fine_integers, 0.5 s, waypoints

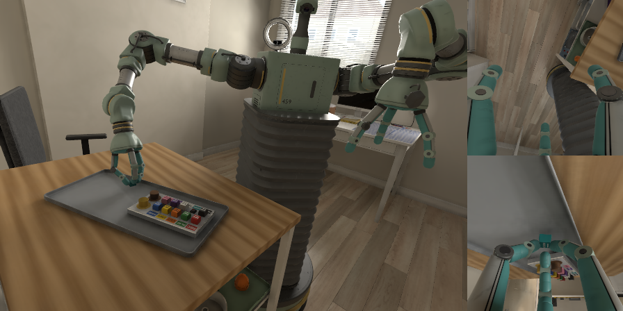R 255 -567 42, 38 21 -90, -4 98 22, 14, tips 0 -18 146, 14 9 146, -10 6 144. L 535 28 275, 0 0 -100, 0 -100 0, 142, tips 0 82 147, 71 -41 147, -71 -41 147. Base. Camera 986 -390 419, -92 17 -35, 15 98 10
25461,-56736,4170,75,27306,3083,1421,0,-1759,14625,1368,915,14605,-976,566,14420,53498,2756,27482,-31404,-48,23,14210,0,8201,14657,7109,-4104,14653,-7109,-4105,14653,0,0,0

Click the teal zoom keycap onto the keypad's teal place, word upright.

34216,-45447,7711,-4428,27292,3971,35,0,-1381,14485,1169,315,14405,-1041,590,14360,53486,2806,27496,-31420,-49,9,14210,0,8202,14656,7109,-4104,14653,-7109,-4105,14653,-51,-4,-2
